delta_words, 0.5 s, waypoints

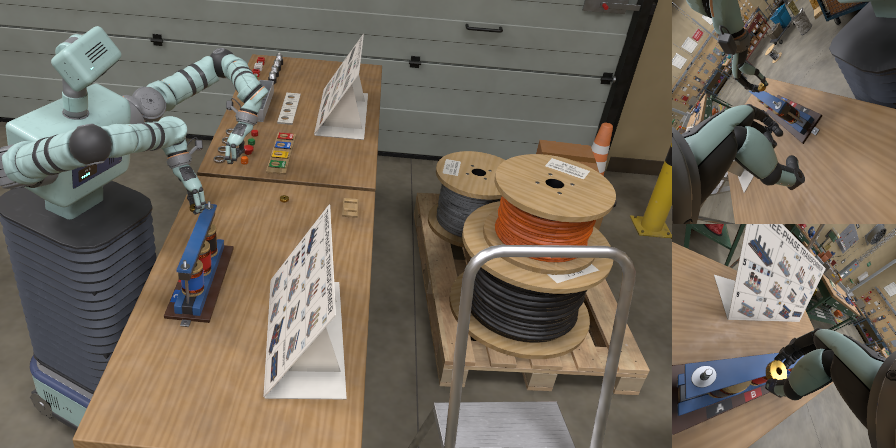R -316 1057 1549, 0 100 0, 56 0 -83, 23, tips 13 21 104, 20 57 106, 6 57 105. L -234 1044 1778, 0 100 0, 33 0 94, 21, tips 14 -16 91, 14 -63 91, 6 -37 62. Base. Camera 2085, 3 58 82, 100 -6 0

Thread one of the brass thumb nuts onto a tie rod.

R right 1 up 1 near 42 cw 21 close 15t501509498i500494499m500495499 L right 0 open 1t500500500i499499500m500500500 B500500500
